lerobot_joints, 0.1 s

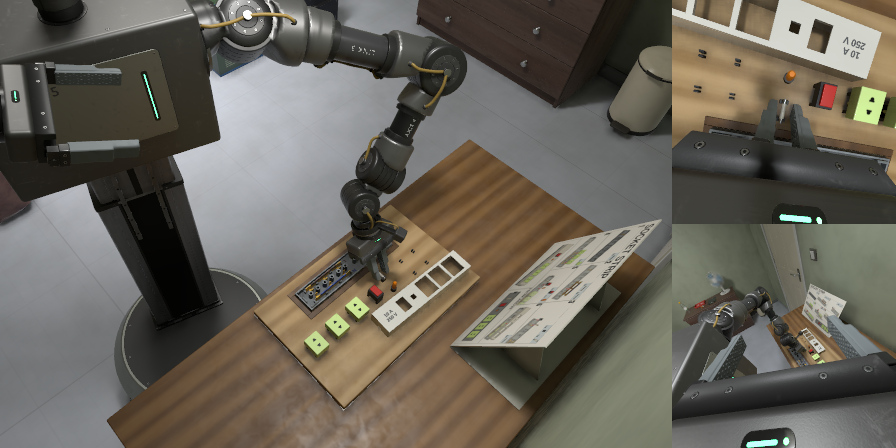R joints 103 32 -48 143 -50 -1 -37, 311 23 692, 7 95 -29, 99 -10 -8, 110. L joints 49 70 -116 115 -3 -50 -64, 340 443 50, 40 12 -91, 29 -96 1, 19. Torso joints 885. Camera 862 21 1157, -51 29 -81, 45 89 3
{"right_j1.pos": 102.8, "right_j2.pos": 32.1, "right_j3.pos": -47.7, "right_j4.pos": 142.7, "right_j5.pos": -50.0, "right_j6.pos": -0.7, "right_j7.pos": -37.3, "right_grip.pos": 100, "left_j1.pos": 49.2, "left_j2.pos": 69.5, "left_j3.pos": -115.6, "left_j4.pos": 114.7, "left_j5.pos": -3.0, "left_j6.pos": -49.8, "left_j7.pos": -63.7, "left_grip.pos": 17, "t1.pos": 884.8}

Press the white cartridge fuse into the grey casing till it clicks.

{"right_j1.pos": 102.8, "right_j2.pos": 32.1, "right_j3.pos": -47.8, "right_j4.pos": 142.7, "right_j5.pos": -49.9, "right_j6.pos": -0.6, "right_j7.pos": -37.4, "right_grip.pos": 100, "left_j1.pos": 49.2, "left_j2.pos": 69.6, "left_j3.pos": -115.6, "left_j4.pos": 114.6, "left_j5.pos": -3.0, "left_j6.pos": -49.7, "left_j7.pos": -63.8, "left_grip.pos": 17, "t1.pos": 884.8}
